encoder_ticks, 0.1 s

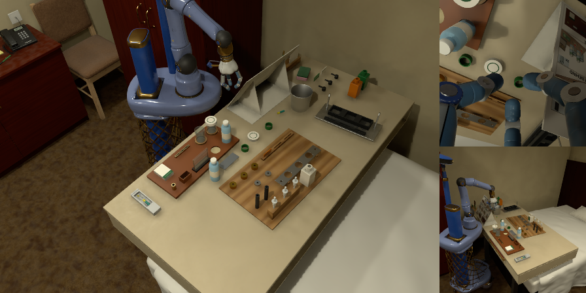R joints 40 -14 6 127 4 60 -87, 311 -157 1133, 12 -5 -99, 62 78 4, 26, tips 0 -20 147, 18 10 147, -19 11 147. Torso joints 579. Base. Camera 484 -1623 2332, -11 66 -74, 99 11 -5
2507,1886,2115,3493,2088,2732,1053,26,0,-20,147,18,10,147,-19,11,147,579,0,0,2048

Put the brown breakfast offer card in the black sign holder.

2474,1915,2173,3408,2108,2793,1163,23,0,-20,147,17,10,147,-17,10,147,579,0,0,2048
